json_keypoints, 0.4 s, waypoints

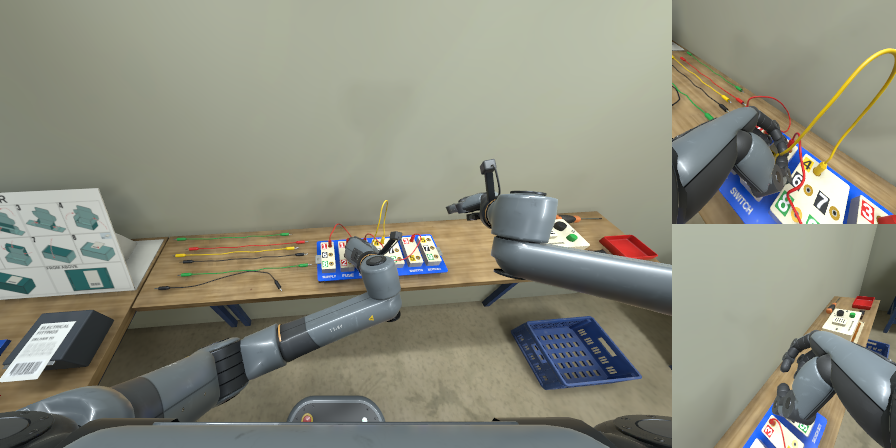R 540 -304 235, 59 40 -70, 42 -89 -16, 7, tips 17 29 108, 25 63 109, 6 44 75, -13 40 66. L 536 -100 68, 56 -46 -69, -54 -83 13, 0, tips 16 -37 108, 24 -47 105, 6 -45 63, -14 -43 56. Base. Head 0 48. Camera 126 0 625, 67 0 -74, 0 -100 0
{"right": {"points": [469.4, -352.3, 318.9, 534.4, -291.8, 237.0, 545.9, -316.2, 232.7], "thumb": [17.4, 29.5, 107.5], "index": [25.4, 62.6, 108.6], "middle": [5.6, 43.8, 75.0], "ring": [-13.1, 39.9, 66.3]}, "left": {"points": [469.7, -44.7, 151.2, 531.0, -108.5, 69.6, 541.8, -91.8, 67.0], "thumb": [15.6, -37.4, 107.5], "index": [24.0, -47.1, 104.7], "middle": [5.6, -45.1, 63.0], "ring": [-13.6, -43.0, 56.1]}, "base": [0.0, 0.0, 0.000], "head": [-0.001, 0.836]}

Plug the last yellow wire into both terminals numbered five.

{"right": {"points": [471.9, -352.6, 317.9, 536.7, -292.2, 235.9, 548.2, -316.5, 231.5], "thumb": [17.5, 29.4, 107.9], "index": [25.5, 62.5, 108.7], "middle": [5.6, 44.0, 74.6], "ring": [-13.3, 39.9, 66.2]}, "left": {"points": [471.3, -44.4, 153.5, 531.8, -107.3, 70.6, 542.5, -90.6, 68.1], "thumb": [17.6, -32.6, 107.6], "index": [25.0, -60.2, 109.0], "middle": [5.6, -42.1, 71.1], "ring": [-13.6, -39.0, 63.2]}, "base": [-0.1, 0.0, 0.000]}
